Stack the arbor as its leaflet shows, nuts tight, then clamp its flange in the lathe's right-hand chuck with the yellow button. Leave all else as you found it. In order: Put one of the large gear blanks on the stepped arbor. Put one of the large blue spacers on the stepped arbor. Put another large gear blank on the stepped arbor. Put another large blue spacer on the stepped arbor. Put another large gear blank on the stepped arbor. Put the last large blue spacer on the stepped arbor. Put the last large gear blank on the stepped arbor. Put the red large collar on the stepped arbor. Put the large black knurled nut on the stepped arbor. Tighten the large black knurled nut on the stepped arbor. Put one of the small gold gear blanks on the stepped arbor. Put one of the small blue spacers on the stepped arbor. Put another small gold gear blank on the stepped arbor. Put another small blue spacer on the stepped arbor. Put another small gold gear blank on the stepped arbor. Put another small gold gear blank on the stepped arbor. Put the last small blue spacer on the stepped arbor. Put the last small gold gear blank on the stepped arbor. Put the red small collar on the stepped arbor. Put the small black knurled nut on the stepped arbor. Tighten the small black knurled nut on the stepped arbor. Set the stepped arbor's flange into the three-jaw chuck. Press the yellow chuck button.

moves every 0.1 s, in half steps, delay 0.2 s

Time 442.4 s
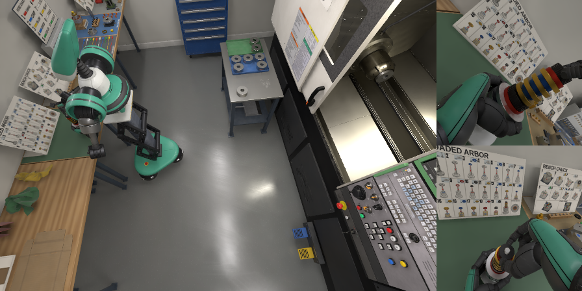C565 R198789452484594469411500546016t515525624i515569625m507545563r490543556l478542551e245768535 L197818454457502590590491543064t514490624i521412625m504410625r487408621l472409608e289777368

R498504500502498498500t500504499i500496499
Rt500499500i500501500
R498504500502496498500t500499500
R498504500502492500500t500499500i500502500
R498500500502476500500t500498500i500502500
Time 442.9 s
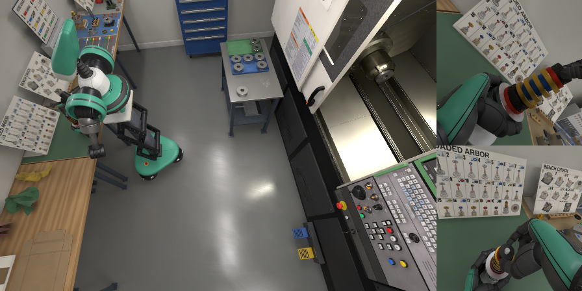C565 R198789452485594470411500545018t515524624i515569625m507545563r490543556l478542551e245768535 L197818454457502590590491543064t514490624i521412625m504410625r487408621l472409608e289777368

R498498500500456500500t500498500i500503500e500474550
R496498501498428500500t500498500i500502500
R494498501498408500500t500498500m500499504r500498502l500499501
R494496501498396500500i500501500m500499506r500498506l501498505
R494496499498394500500m500500507r500500505l500499503
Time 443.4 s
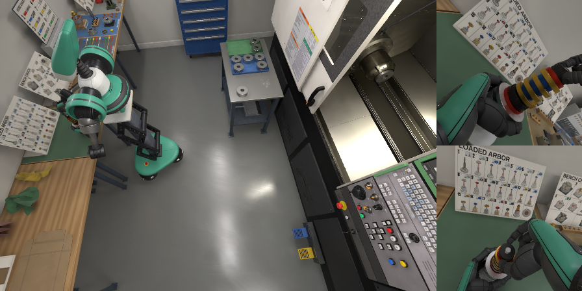C565 R198790452495595468401500516023t515521624i515573625m507545563r490543556l478542551e245763544 L197818454457502590590491543064t514490624i521412625m504410625r487408621l472409608e289777368

R492496499498396500500t500499500m500500506r500499504l501498505
R492496497498400500500m499500505r500500502l500499504
R493494495496402500500m499500504r500500502
R493496493496400500500r500500502
R495498493498398500500r500500502l501500501
